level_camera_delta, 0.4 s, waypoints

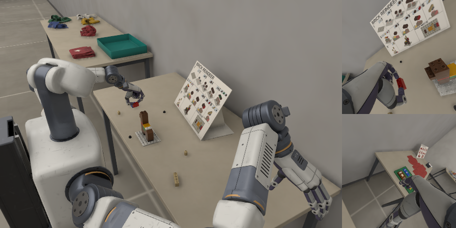R 291 524 455, 0 100 0, 80 0 -60, 96, tips 15 -12 123, 21 106 124, 4 106 125, -13 107 122, -28 104 102. L -207 723 1277, -1 100 1, -80 0 -60, 16, tips 18 -25 107, 18 -66 108, 7 -45 63, -10 -42 56, -22 -42 51. Base. Camera 853, -1 53 85, 100 2 0

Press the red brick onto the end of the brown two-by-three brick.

R500500500500498500500 L540486434499523500485t499491496i501510496m500501500r500499499l500500500 B500500500
